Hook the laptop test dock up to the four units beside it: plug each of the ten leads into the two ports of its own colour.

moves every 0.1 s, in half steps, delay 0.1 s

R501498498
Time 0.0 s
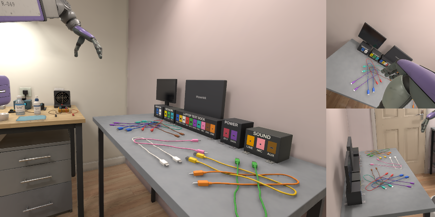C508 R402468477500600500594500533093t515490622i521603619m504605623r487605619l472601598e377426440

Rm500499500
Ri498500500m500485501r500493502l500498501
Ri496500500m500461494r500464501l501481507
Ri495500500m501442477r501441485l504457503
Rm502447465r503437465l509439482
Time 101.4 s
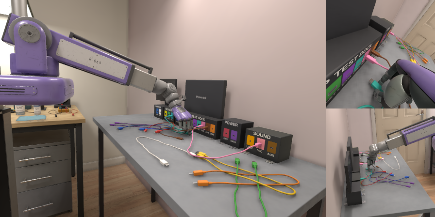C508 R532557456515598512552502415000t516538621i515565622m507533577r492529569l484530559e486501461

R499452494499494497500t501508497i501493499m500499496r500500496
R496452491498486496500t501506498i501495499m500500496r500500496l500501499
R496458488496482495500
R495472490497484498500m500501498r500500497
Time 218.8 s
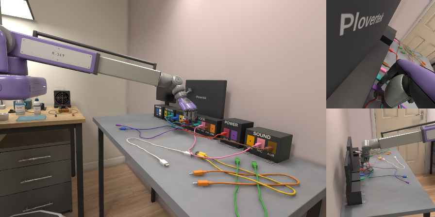C508 R538548468513598512549504413000t513538622i516559622m507533571r492529564l483531557e492493477

R506500506503502495500
R508500510501504498500
R510498511501504498500
R511498512
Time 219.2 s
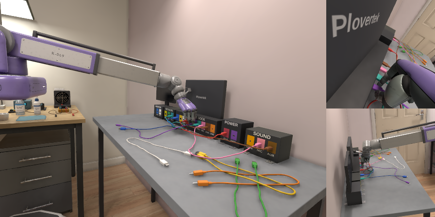C508 R539548468516598513547504412000t511539621i516560622m507533570r492529564l483531557e491494477

R511500512501502498500t512528485i506470487
hold
hold
hold
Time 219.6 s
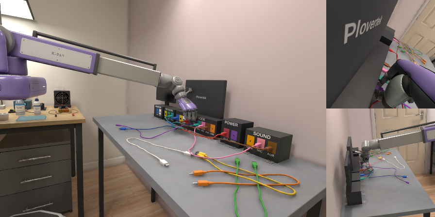C508 R540548469517598513546504411000t512539621i516560622m507533570r492529564l483531557e492494478

R501500503t511526487i505472489
R497500498t511522490i504476491
R493500496t511520492i504479493
R492500495t509518493i502481494
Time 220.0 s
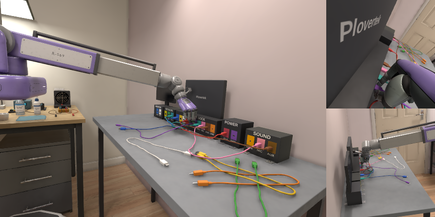C508 R539548469517598513546504411000t514539622i518560622m507533570r492529564l483531557e491494478

R493500496t507516494
Rt505515494i498482494
Rt504517493i502486496
Ri502488496
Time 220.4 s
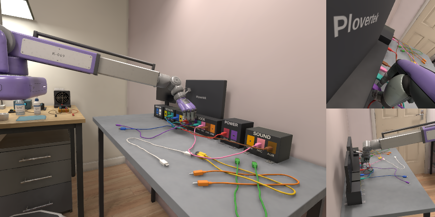C508 R538548469517598513546504412000t517536623i517558621m507533570r492529564l483531557e490494477

hold
Rt504516493
R496498495t503516494
Rt503515494
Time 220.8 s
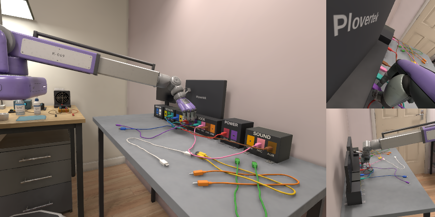C508 R538548469517598513546504412000t517537623i516559622m507533570r492529564l483531557e490494477

hold
Rt502515494
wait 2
R499498497t501508497i501494498r500500499
R501498498t500501500i500501500r500499500l499500500
R503498499t500499500r499500500l499500500
R503498499r500500499l501500500
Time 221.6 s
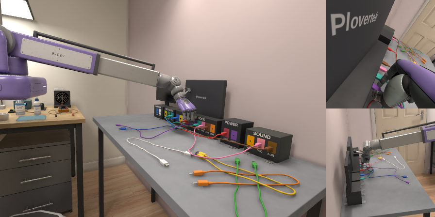C508 R538548468517598513546504411000t518536623i516559621m507533570r492529564l483531557e490494477

R502496501t501499499i500501500r500501500l501500500
R498492499
R492476495t501497500i499504501
R480460490t500497500
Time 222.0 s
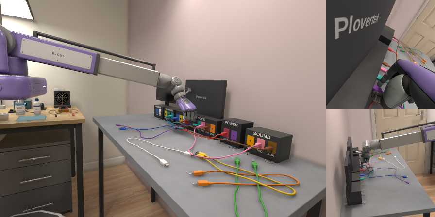C508 R539548469517598513546504411000t518534623i516561622m507533570r492529564l483531556e491494477

R456454480500492500500t499497500m500500503r500500502l500500502
R434462473500484500500t498496499i500503500m500501508r499500507l500500508
R432474476500474500500t498495499i500505500m500500509r499501506l500500506
R445488487500466500500i500504500m499502510r499501505l500501507
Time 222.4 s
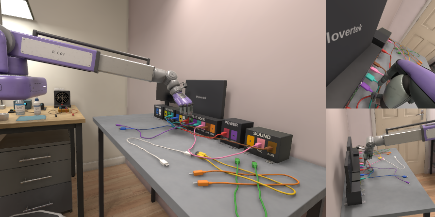C508 R531540465516598514551504414003t518531622i515565623m507533573r492529567l482531559e482487473

R458496492500462500500t498498500i499502500r500501503l500500503
R463498496500460500500m500503505r500501503l500500506
R463498498500460500500m500501503r500501503
R463500498500460500500m500501503r500501503
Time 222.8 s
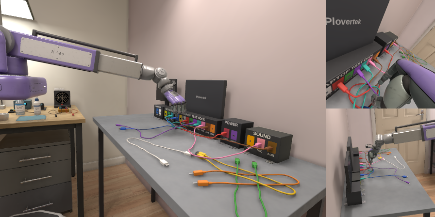C508 R521539464512598517571504429010t515527622i515568623m506535582r492531573l482531565e469486465

R463500498500462500500m500501503r500500502l500501502
R463500498500462500500r500500502l500501502
R463500498502460501500m500501502
R463500498502460501500l500501502
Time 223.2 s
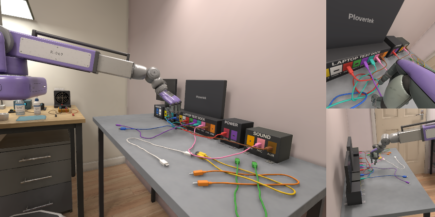C508 R514539464507598520587503451010t515527622i515568623m507536586r492531577l482531569e460486458

R463500498500462500500
R463500498500462500500
R463500498500460500500
R465500499502460501500
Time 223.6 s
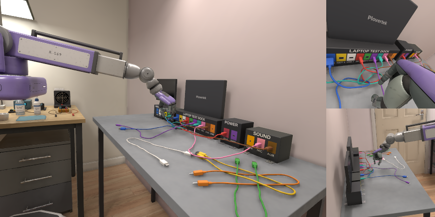C508 R506540464501598521597504477010t515527622i515568623m506536587r492531578l481532570e454486451

R465500499502460501500
R465500499500462500500
R463500498500462500500
R463500498500460500500
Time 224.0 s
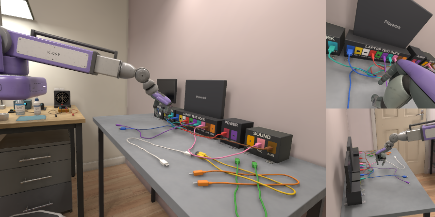C508 R499540464495598521600504504010t515527622i515568623m506536587r492531578l481532570e450486445

R465500499502460501500
R465500499502460501500
R464500501500460500500
R464500501500460500500
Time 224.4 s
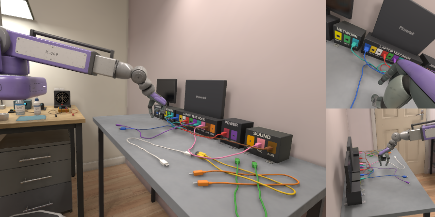C508 R492540464490598519595504531010t515527622i515568623m506536587r492531578l481532570e447486440

R463502498499462502500
R463504498501462503500
R464504501502462501500
R464506501500460500500
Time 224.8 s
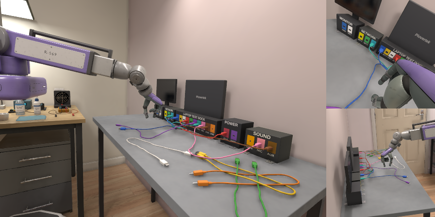C508 R484541465485598515583504556010t515527622i515568623m506536587r492531578l481532570e446487436

R464506501500460500500
R464508501499462502500
R464510501501462503500
R464510501502460501500
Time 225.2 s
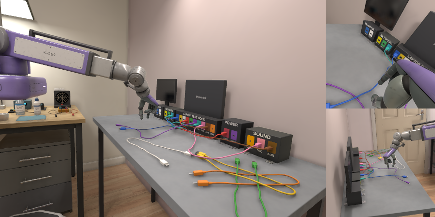C508 R477542465482598510565504576010t515527622i515568623m506536587r492531578l481532570e447488435

R464510501502460501500
R464512501500460500500
R464512501499462502500
R464512501499462502500
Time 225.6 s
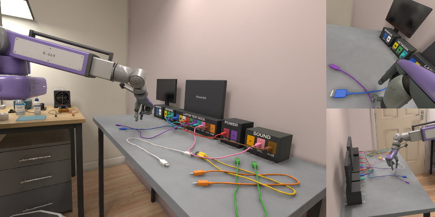C508 R470545465479598505541504591010t515527622i515568623m506536587r492531578l481532570e448490434

R467510500499464502500
R469508500500468500500
R477506500500476500500
R483504501502482501500
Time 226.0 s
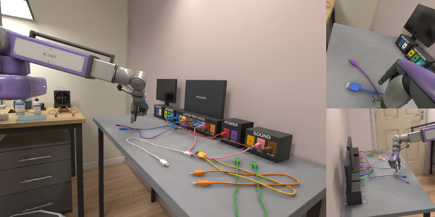C508 R463547465479598499517505598010t515527622i515568623m506536587r492531578l481532570e448492436

R491502499
hold
hold
hold
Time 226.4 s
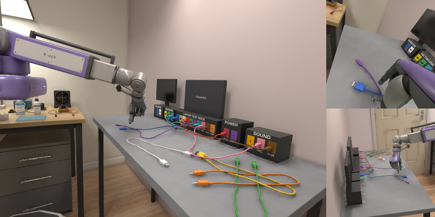C508 R461548465478598498509504599010t515527622i515568623m506536587r492531578l481532570e448493436

R487508501498494499500
R474518505498488499500
R464526506499486502500
R464530506499486502500
R470530503500488500500
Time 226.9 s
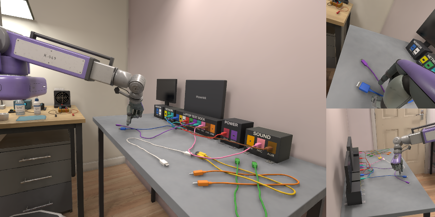C508 R457551466479598496503505600010t515527622i515568623m506536587r492531578l481532570e446495438

R478528501500492500500
R488524500500496500500
R494516501
R498508499
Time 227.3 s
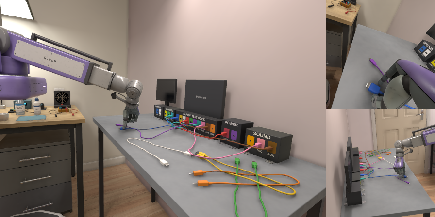C508 R452557467479598494497505600010t515527622i515568623m506536587r492531578l481532570e444500439

R498504499
Rt500502500
Rt500505500i500497500
hold
Rt500505500i501497500
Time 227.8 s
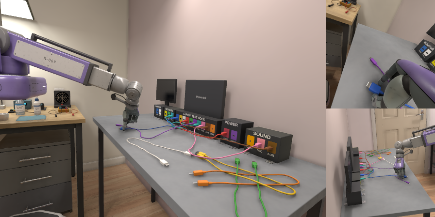C508 R452558467479598495497505600008t515529622i515567623m506536587r492531578l481532570e443501439

Rt500505500i501495499
R498502499i501495499
Rt500505500i500497500
Rt501506498i499500500
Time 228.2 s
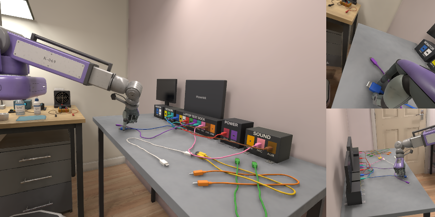C508 R452558467479598494497505600004t515531623i516563622m506536587r492531578l481532570e443500439

Rt502515494i501490498m500499496r500499497l501500498
Rt503524490i503479494m500498496r500499496l502499496
Rt502523490i504475492m500498496r500499496
Rt503524490i505473491m500498496r500499496l502500496
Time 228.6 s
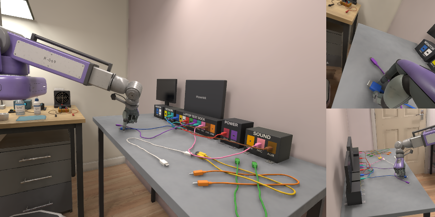C508 R452558467479598494497505600000t515535621i516564622m506536584r492531576l482532568e443501439

Rm500498496r500499496l502500496
Rm500499496r500499496
Rm500499496r500499496l501499496
Rt503524489m500499496r500499496l500499496
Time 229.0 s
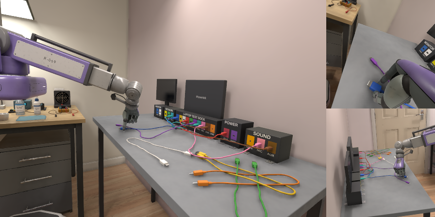C508 R452558467479598494497505600000t515535621i516563622m506533579r492530572l484531563e443501439

R500494500m500499496r500499496
R498482503m500499496r500499496l500500497
R499470521502506501500t502521492i504477493m500499496r500500496
R500466545503514499500t501514495i502485496m500499496r500500496l501501498
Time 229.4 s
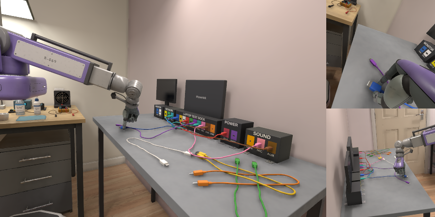C508 R452556468479598494497505600000t515535622i516563622m507532574r492528567l483530558e443499440

R505470571501522498500t501511496i502489497
R507474591501528498500t501513496m500500497r500500497
R508480604501534498500t501515495i502486497m500501498
R510484608501538498500t502517494i503483496
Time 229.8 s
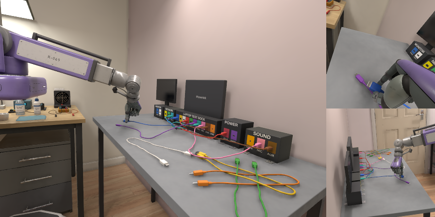C508 R453550483479598498513505599000t515534622i516563622m507532571r492528565l484531556e440495449

R511488606503540499500t502519492i503479494
R514490603503540499500t503522491i503477493l500500501
R513494600501542498500t504525489i503476492
R512494597501542498500t504526488i504475491
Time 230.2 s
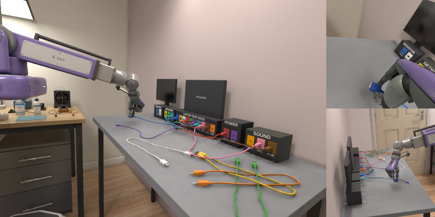C508 R456548505479598504539505592000t514534622i516562622m507532570r492528564l483531556e437493465

R512494597502542497500
R512494597504540498500
R513494596503540499500
R513494593501542498500t509524489i497475490
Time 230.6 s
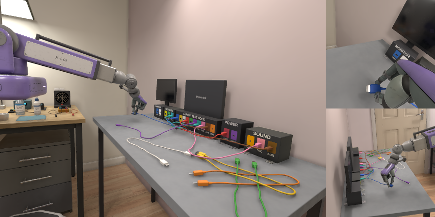C508 R458548525481598510563504577000t510536621i523561622m507533570r492528564l483531557e432492481

R513494586501542498500t512524489
R512496576501540498500
R510496563501540498500t513525489i500476491
R510496551501540498500
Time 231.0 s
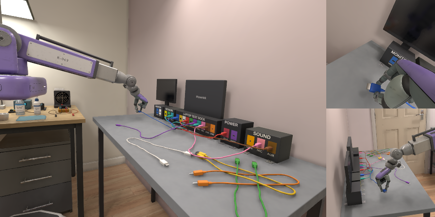C508 R461547542485598514583504556000t514534622i519562622m507533570r492528564l483531557e429492498

R511496540501540498500
R510496525501540498500t502526488i504476492
R510496514501542498500
R510496504501540498500
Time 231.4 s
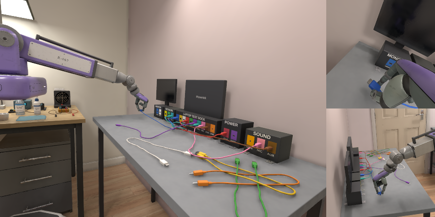C508 R464547549490598518595504531000t520535622i520563623m507533570r492528564l483531557e426492510

R511498497501540498500i498472489
R510498495501540498500
R509498494500542500500t509524489
R509496494500540500500i502475491
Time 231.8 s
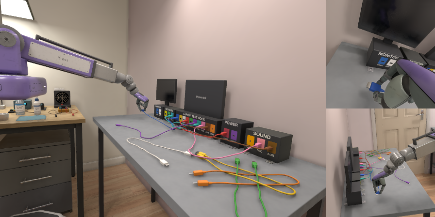C508 R466546549497598520600503503000t515535622i517563622m507533570r492528564l483531557e424492516

R510496495500540500500
R510498495501540498500t502526488
R510498495501540498500t500523490i504478493
R509498494500540500500t499525488i504476491
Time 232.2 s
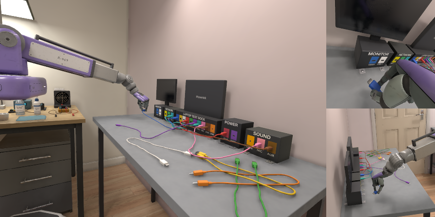C508 R469546548503598521597502475000t521535622i516562622m507533570r492528564l483531557e423492522

R510498495498540499500t499522490i503479493
R510498495498540499500t499519493i500480494
R510498495500540500500t504511496i495487496l501500500
R510498495500540500500t505510496i501488497
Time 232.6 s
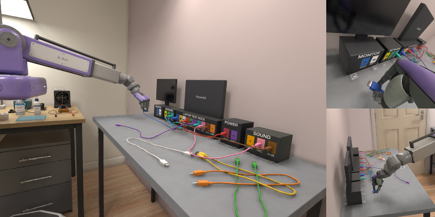C508 R471546547509598519586502449000t516535622i515564622m507533570r492528564l483531557e424492529

R510498495500540500500t504511496
R509498496498540499500t501511496
R508498495498538499500
R508498495500534500500l500500501
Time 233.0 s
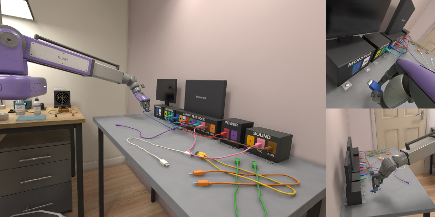C508 R473546547514598515568501427000t518534622i516563622m507533570r492528564l483531556e428493536

R508496495500528500500t500511496
R507496497500522500500
R504498498500514500500
hold
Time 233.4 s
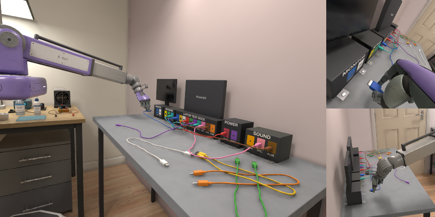C508 R475546546517598513554501416000t517534622i516563622m507533570r492528564l483531556e432493542

hold
hold
R511498505499498502500
R524500515497496501500
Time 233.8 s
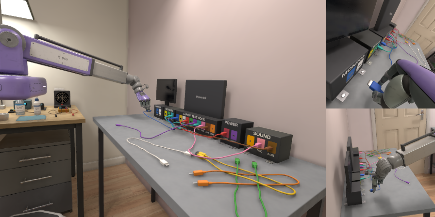C508 R475546546517598512553501415000t517534622i516563622m507533570r492528564l483531556e433493542

R534502521497494501500
R536504522500492500500
R531502519500494500500t500511496i502488497
R522502514500496500500
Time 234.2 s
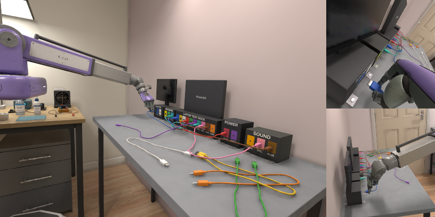C508 R482547551516598512556501417000t517534622i516563622m507533570r492528564l483531556e439494546

R514500508
R510498504
R508496503
R506496501
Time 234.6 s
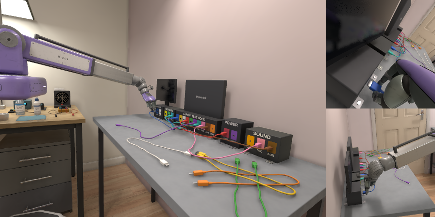C508 R485548553516598512557501418000t516534622i516563622m507533570r492528564l483531556e442494548

R504498500
R504498500
Rt502512496i502486497
Rt503515495i503483496
